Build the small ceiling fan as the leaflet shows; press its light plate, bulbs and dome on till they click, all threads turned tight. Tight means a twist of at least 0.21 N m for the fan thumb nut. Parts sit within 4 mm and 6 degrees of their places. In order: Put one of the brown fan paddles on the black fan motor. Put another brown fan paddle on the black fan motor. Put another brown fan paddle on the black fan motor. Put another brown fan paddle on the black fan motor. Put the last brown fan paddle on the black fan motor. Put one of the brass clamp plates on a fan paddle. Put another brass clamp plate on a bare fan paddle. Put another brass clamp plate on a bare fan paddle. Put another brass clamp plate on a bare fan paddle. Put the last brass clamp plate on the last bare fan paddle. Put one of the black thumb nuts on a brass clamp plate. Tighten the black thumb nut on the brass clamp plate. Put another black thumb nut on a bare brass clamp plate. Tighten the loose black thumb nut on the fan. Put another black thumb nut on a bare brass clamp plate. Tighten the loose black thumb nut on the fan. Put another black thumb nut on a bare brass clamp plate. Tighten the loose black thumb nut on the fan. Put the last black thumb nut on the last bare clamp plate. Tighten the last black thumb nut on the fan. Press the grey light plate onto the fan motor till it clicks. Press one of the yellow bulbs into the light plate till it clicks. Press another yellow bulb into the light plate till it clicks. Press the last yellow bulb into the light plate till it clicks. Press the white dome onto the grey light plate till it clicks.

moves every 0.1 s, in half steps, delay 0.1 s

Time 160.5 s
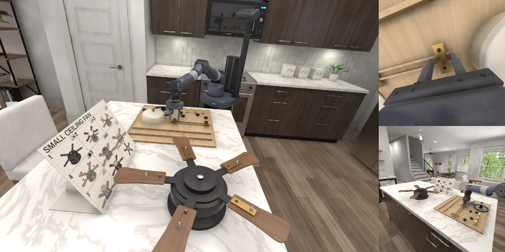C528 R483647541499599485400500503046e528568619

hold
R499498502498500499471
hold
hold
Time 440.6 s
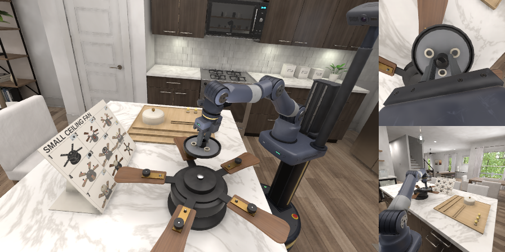C528 R520608414489599513573499568033e595555459

B520545505
B518540504
B517536504
B514531503
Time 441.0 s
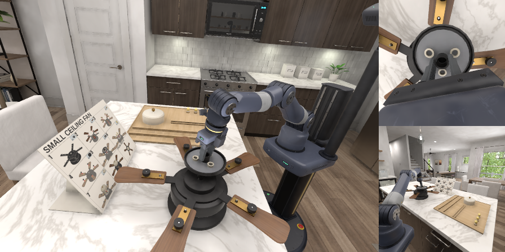C528 R521608391489599513572499569033e596555436

B512526503
B510521502
B507516502
B504510501
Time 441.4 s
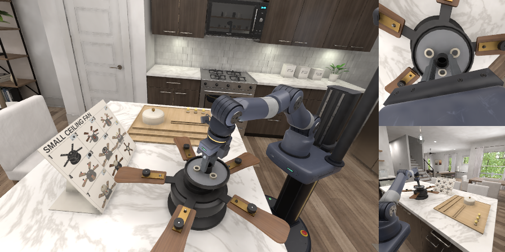C528 R522608377489599513572499570033e596555422

hold
hold
hold
hold
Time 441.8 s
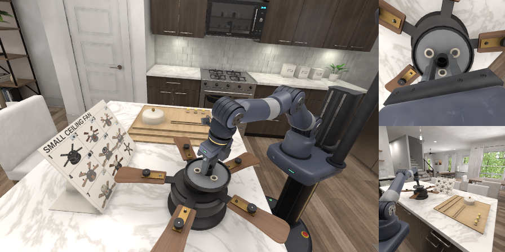C528 R522608376489599512572499570033e596555420

hold
R490496510500502500500
R480496519500504500500
R477498521500504500500
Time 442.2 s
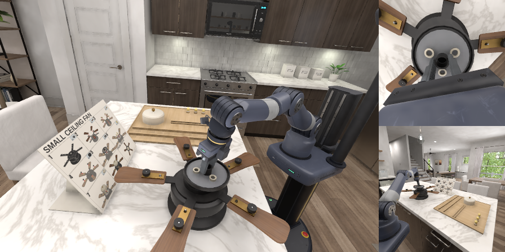C528 R520608377489599513572499569033e596556420

R481498517
R491498511500502500500
R499496506
hold
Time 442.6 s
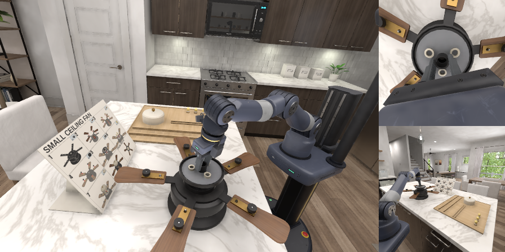C528 R517608379489599513574499568033e593560420

hold
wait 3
R500512500499500502500
R500526500
R501528503
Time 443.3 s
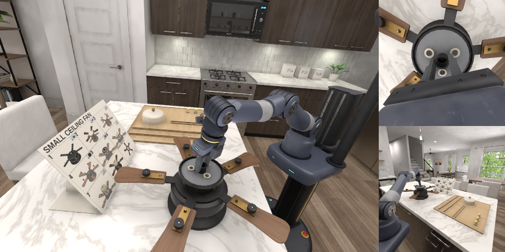C528 R517610379489599513574500567033e593560420

R501522503
R501516503
R501512503
R501506503
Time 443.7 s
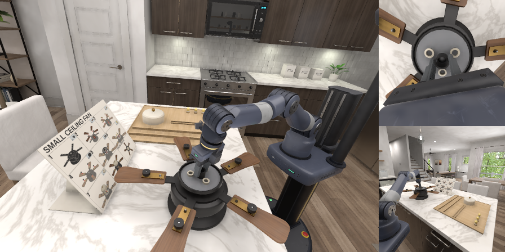C528 R517615379489599513574500568033e593559421

R502504501
hold
hold
hold
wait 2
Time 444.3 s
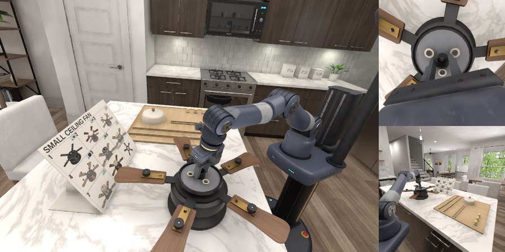C528 R517616379488598513574500568033e593559421

R501508503
R501516503
R502524501500500500500
R502532501
R502536501
R502540501
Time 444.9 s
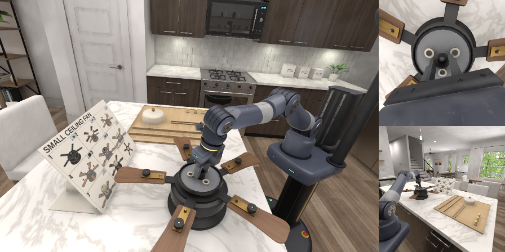C528 R517616379487598513574501567033e593558421

R502540501
R502542501
hold
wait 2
R502532501
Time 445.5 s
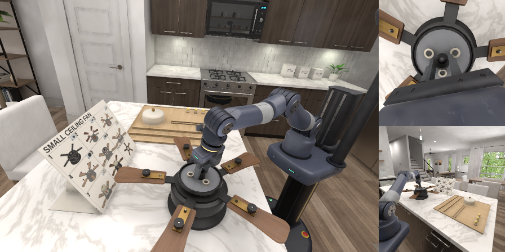C528 R517617379487598513574501567033e593559420

R502522501
R502514501
R502506501
R502502501
R502498501
